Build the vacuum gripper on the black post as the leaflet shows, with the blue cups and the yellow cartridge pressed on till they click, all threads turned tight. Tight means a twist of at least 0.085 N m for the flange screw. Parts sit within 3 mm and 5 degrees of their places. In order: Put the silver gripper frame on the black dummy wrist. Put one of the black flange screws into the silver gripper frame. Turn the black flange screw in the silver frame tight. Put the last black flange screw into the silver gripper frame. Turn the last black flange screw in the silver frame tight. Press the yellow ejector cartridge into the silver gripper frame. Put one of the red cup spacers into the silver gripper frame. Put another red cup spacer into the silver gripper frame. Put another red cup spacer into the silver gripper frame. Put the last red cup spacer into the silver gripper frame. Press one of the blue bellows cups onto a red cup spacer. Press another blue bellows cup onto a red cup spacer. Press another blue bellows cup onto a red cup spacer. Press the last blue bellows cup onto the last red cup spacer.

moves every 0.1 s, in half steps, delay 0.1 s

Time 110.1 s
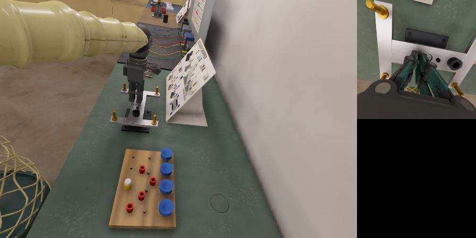C539 R475608411499600499487499401008e436525301

R504500512499606497500e486466527
R506500511498608499500e485464528
R508500507498608499500e483464528
R510500506499610497500e480462529
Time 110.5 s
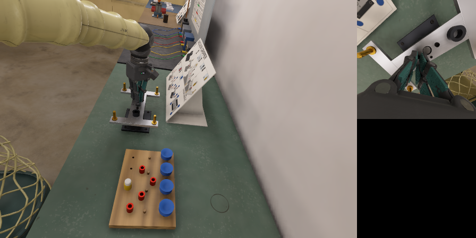C539 R476608413499600499419499441008e433518306

R511500504499612497500e478460530
R512500502498614499500e477458532
R511500498498614499500e475458533
R510500495496614499500e472458534
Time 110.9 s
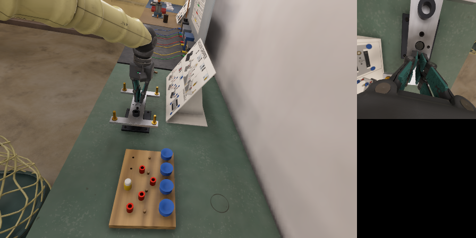C539 R479608413499600500402499520008e429510312

R509500493496616499500e469456537
R508500490496618499500e465454540
R506500490496620499500e465454542
R502500488496622499500e461452547
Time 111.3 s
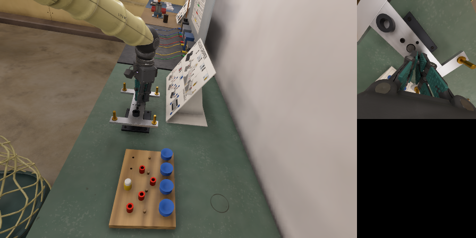C539 R481608412499600500454499589008e423501320

R501500487496618499500e457454550
R496500488496618499500e454456553
R494500487496620499500e450456558
R493500491496608499500e453462557
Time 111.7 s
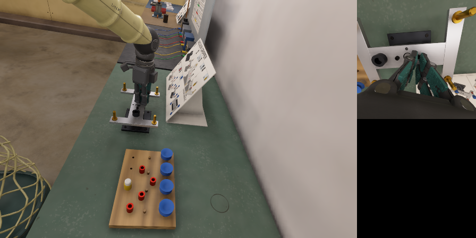C539 R481608409500600500541500591008e414492329

R494500493496564499500e471480538
R496500499497522501500e487492517
hold
hold
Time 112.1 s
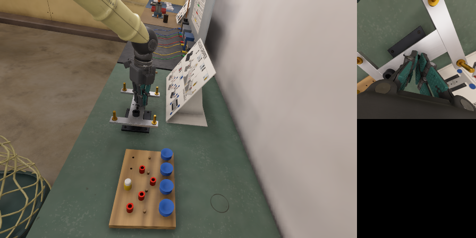C539 R480608408500600499574501568008e408487337

R500500500500498500510
R500500500500498500508
hold
hold
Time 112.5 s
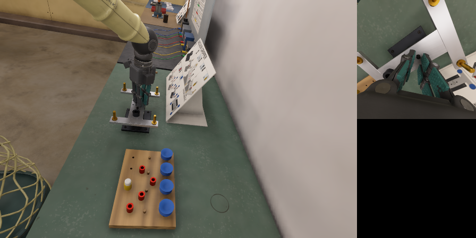C539 R480608408500600499573500568016e408487337

R499498502500488500500
R502498505500446500500
R505498508500402500500e540532451
R506500511502384501500e550542442
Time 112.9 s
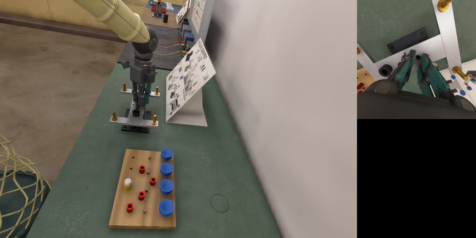C539 R480608408500600499552501585016e410488335

R504500512502380501500e549546446
R499500515502380501500e544546453
R494500515500380500500e540546457
R493500512500380500500e537546460
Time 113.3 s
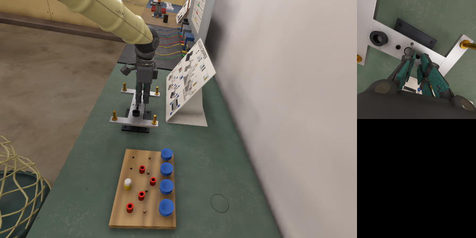C539 R481608411500600499466500594016e420497323

R490502509501380503500e533546463
R489502506501384503500e531544465
R489500506502386501500e528542466
R488500504502386501500e525540469
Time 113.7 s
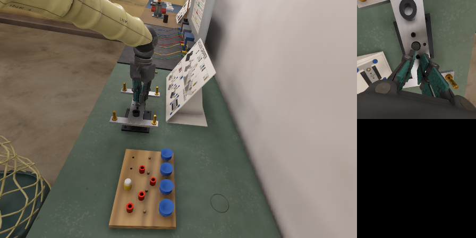C539 R479608413500600499405500532016e427507315

R487500499502386501500e523540468
R486500497502388501500e520538469
R487500495499390502500e520538471
R490500494500392500500e519538473
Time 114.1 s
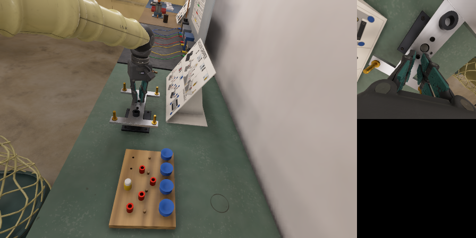C539 R476607413500600500413500451016e431515308

R492500493502392501500e518538470
R494500489501392503500e515538472
R498500489501394503500e514536475
R499502491500408500500e512532481
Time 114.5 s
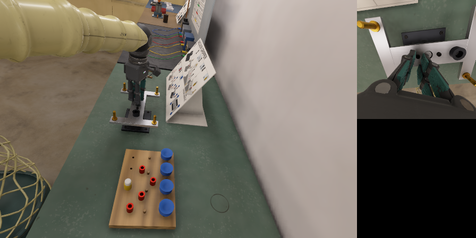C539 R475607411500600499476499403016e435523302

R500500496500448500500e506516490
R498500499500484500484
R499500502500498500500
hold
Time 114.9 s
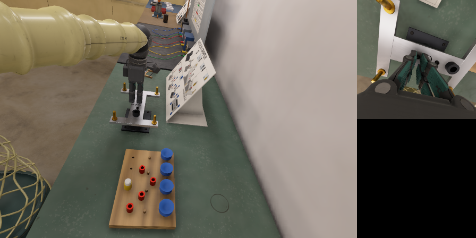C539 R475607410500600499509499400008e437527299

hold
R499500502500514500500
R500500506500554500500
R500500511500590500500e490472522
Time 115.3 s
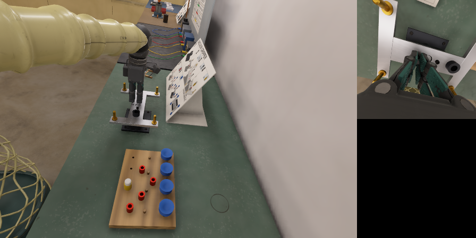C539 R475607410500600499500499400008e436527299

R502500511498606499500e488470525
R504500512498610499500e487466529
R506500511498608499500e485464528
R507502509499608497500e483464528
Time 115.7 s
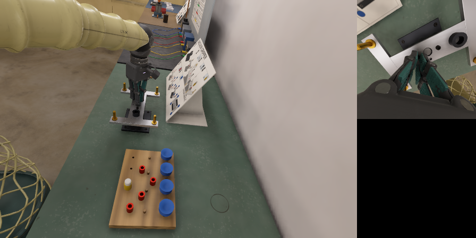C539 R476608413499600499429499429008e434520305

R510502506499610497500e480462529
R511502504498612499500e478460530
R513500501498614499500e477460532
R511500498499612497500e475458533
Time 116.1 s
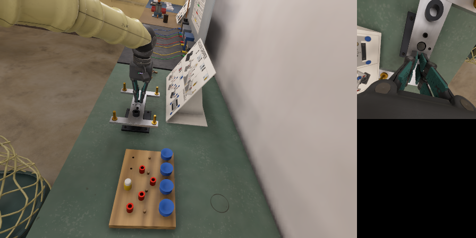C539 R478608413499600500400499505008e430513311

R510500495497614497500e472458534
R509500493496614499500e471458536
R507500492498614499500e469456537
R505500491499610497500e466456538
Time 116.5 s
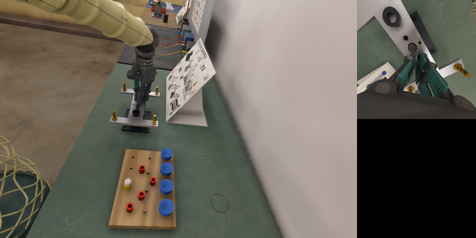C539 R480608412499600500438500578008e425504318

R503500493499572497500e477472527
Re491488512
R500500500498504499500
hold
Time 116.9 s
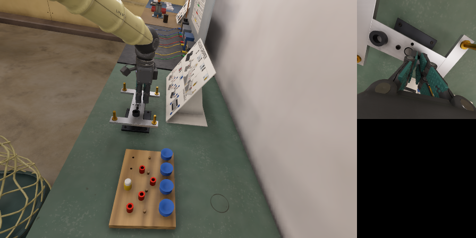C539 R481608411500600500476500597008e420498323

R500500500500506500500
R501500496500544500500
R501500492498584499500e471470532
R498500493498568499500
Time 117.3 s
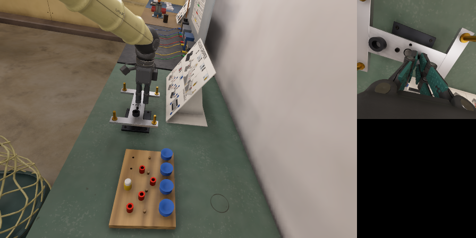C539 R481608410499600500498500600008e419496324

R499500497498528499500
hold
hold
R498500495498550499500
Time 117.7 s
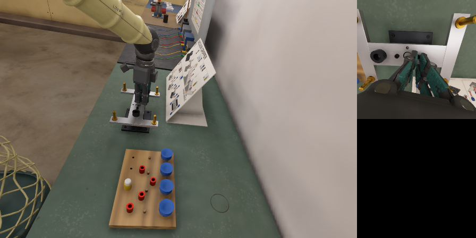C539 R481608410500600499520501598008e416493328

R495500490498592499500e463468541
R496500494498570499500
R499500497498526499500
hold
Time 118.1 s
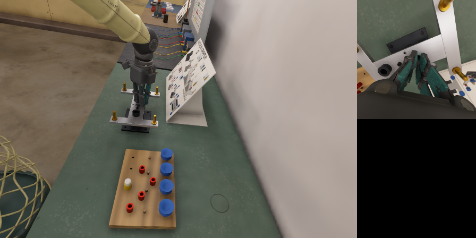C539 R480608408500600499560501580009e411489333

hold
R500500500500500500510
R500500500500500500507
hold
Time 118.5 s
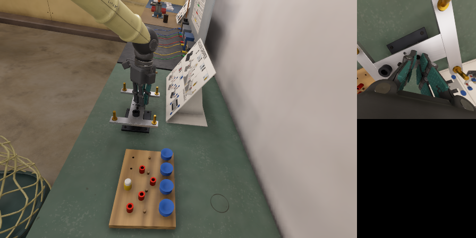C539 R480608408500600500561501579018e411489334

hold
R500496500
R501482498
R500466494500498500500
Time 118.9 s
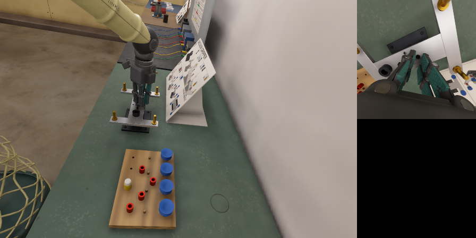C539 R480607408500600499561501579016e411489334

R500450472500494500500
R504444444500490500512
R506454417500488500500e487476422
R508470400500490500500e491482411
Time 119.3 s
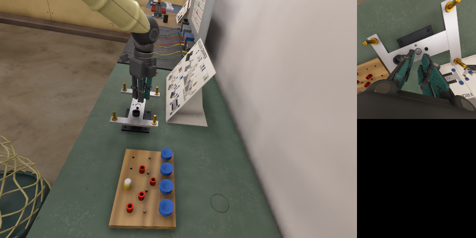C539 R481597400500600499556500583027e407484327

R508484394499490502500e490486413
R506490393499490502500e490490415
R507496393500490500500e489494417
R507502391500490500500e488498418
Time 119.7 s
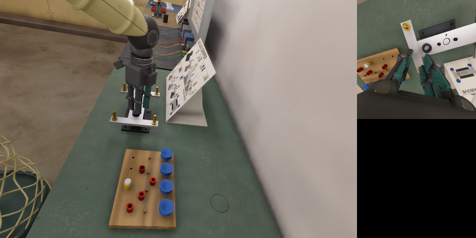C539 R482594377500600500550500587028e405481308

R507508391497490501500e490504421
R509512392497492501500e491508424
R508516396500492500500e491510424
R508520396500490500500e490512425
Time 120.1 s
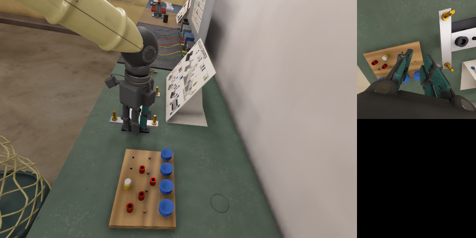C539 R484596353500600500544500590028e402481290

R507528398498490499500e494516431
R507538402498490499500e497522435
R504546418497490501500e502524445
R501550436499492502500
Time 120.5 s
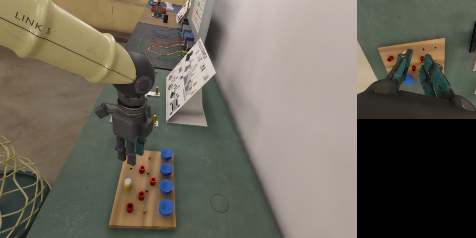C539 R485603332500600500537500593028e400485274

R502542462500494500500
R502530484498496499500
R501514498498498499500
R499504502
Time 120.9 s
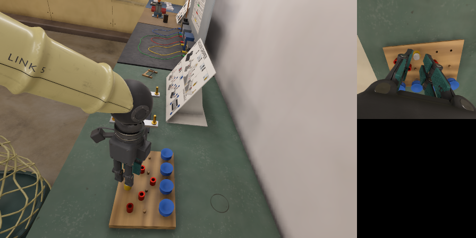C539 R485611324500600499533501595028e402489268

hold
hold
R499512502
R497524501
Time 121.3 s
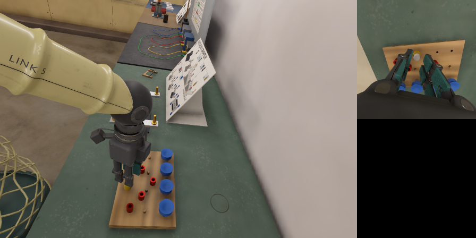C539 R485611324500600499533501595028e402490268

R498532499
R498530499
R499524502
R499514502
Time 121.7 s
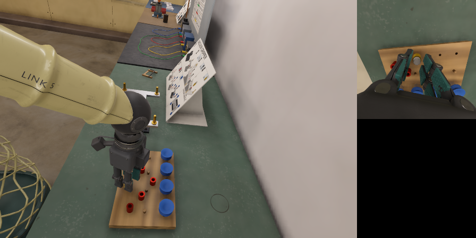C539 R485618324500600499533501595028e405491270

hold
R498502499
R500500500501498498472e500506489
Re500506489
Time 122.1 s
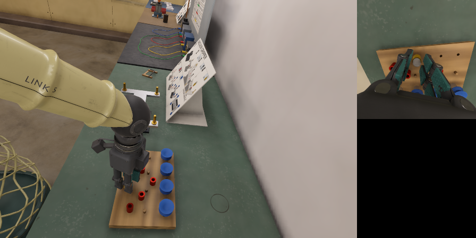C539 R485619324500600499533501595028e405492270

R500500500500500500500
hold
hold
hold
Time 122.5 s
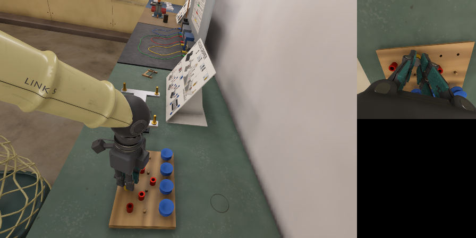C539 R485619324500600500532500595013e405493269

R499484502
R499466504
R497448520
R495440541
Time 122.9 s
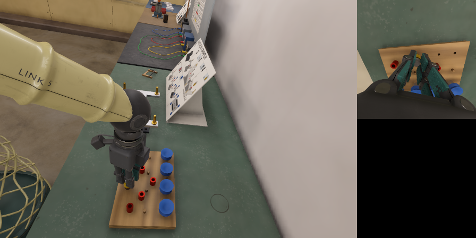C539 R485615325500600500532500595013e404491269

R495438564e490476531
R493444581
R491452586
R491456591
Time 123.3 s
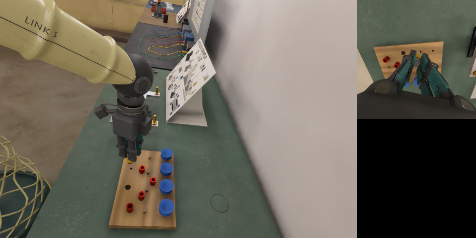C539 R484602339500600499532501595013e402486276

R490460595502500501500e503486553
R490464595e506490552
R490470595e506490558
R488472598e506492562
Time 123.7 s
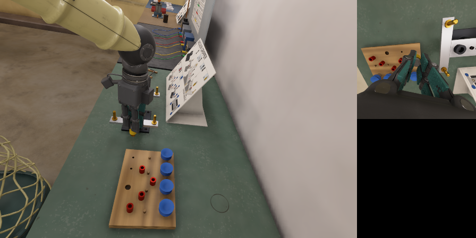C539 R482594359500600500532500595013e402482288

R487478600e507496565
R488484598e507498567
R491498586e509502559
R493508570e511506549
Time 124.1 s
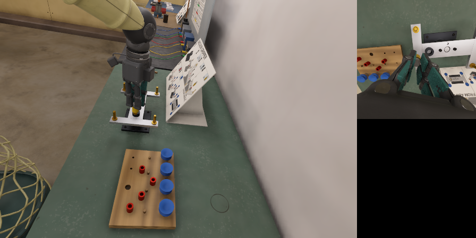C539 R480590380500600499532501595013e404480303

R496516544
R497518520
R498512506
hold
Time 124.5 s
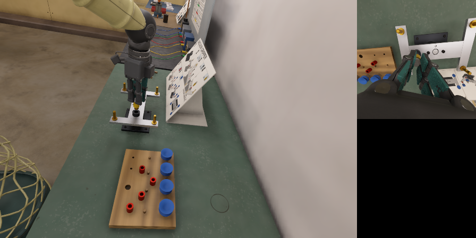C539 R479593389500600500532501595013e406482311

hold
R500508500
R502516501
R502522501
R500520500
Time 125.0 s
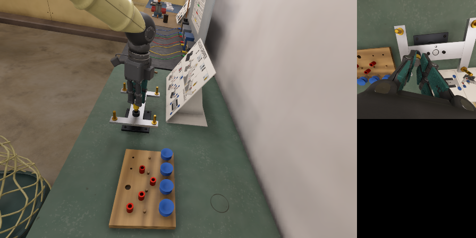C539 R479595389500600500532500595013e407483312

R498520499
R499524502
R499526502
R499528502
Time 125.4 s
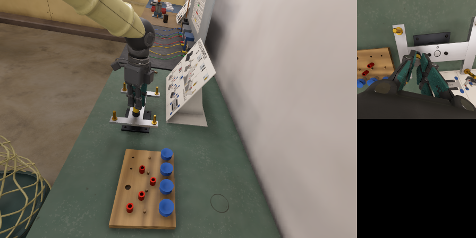C539 R479598389500600500532500595013e408483312

R500526500
R500520500
R500512500e507508494
R502504501
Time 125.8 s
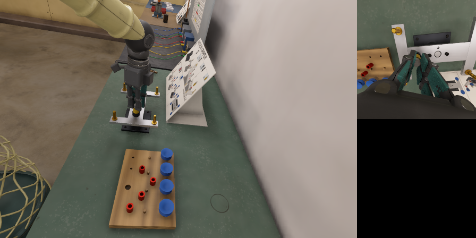C539 R479599389501600500532500595013e408484313

R502496501
R499492502
R499490502
hold
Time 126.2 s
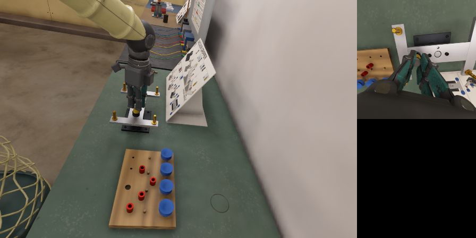C539 R479599389500600500532500595013e408484312

hold
R499490502501500498515
hold
R500496500500500500500
